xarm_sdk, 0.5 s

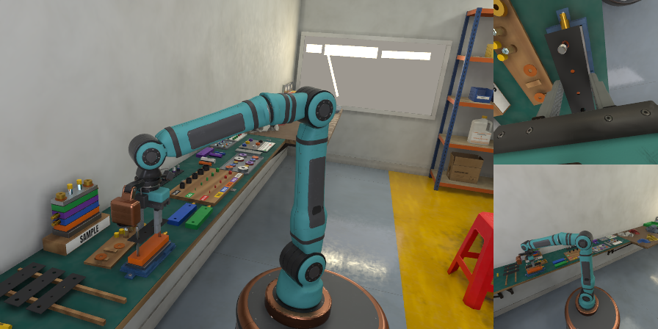R 592 227 905, 0 0 -100, -92 39 0, 43. Base. Camera 435 1218 1442, -11 -94 -32, -99 9 6
arm.set_servo_cartesian([592.0, 227.2, 905.3, 179.9, -0.1, -112.8])
arm.set_gripper_position(334)
base.move(0.0, 0.0, 0.0)

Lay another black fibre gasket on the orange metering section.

arm.set_servo_cartesian([592.1, 227.0, 854.2, 180.0, -0.1, -112.8])
arm.set_gripper_position(298)
base.move(-0.1, -0.1, 0.0)
